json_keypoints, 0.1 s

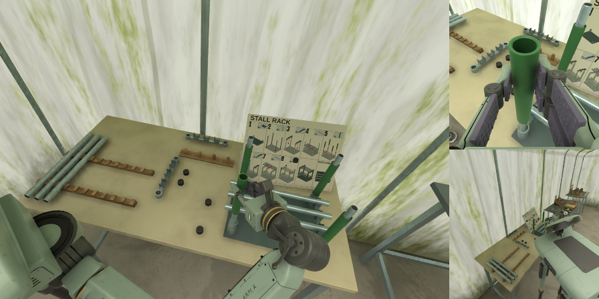R 643 -230 285, 37 83 -41, 92 -40 1, 25. Base. Camera 313 -408 781, 57 44 -70, 67 -74 9
{"arm": {"points": [598.6, -330.5, 334.0, 622.3, -221.4, 284.6, 663.4, -239.3, 285.1]}, "base": [0.0, 0.0, 0.000]}

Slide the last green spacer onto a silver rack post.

{"arm": {"points": [599.3, -330.8, 299.0, 633.7, -226.5, 249.5, 652.1, -234.4, 249.7]}}
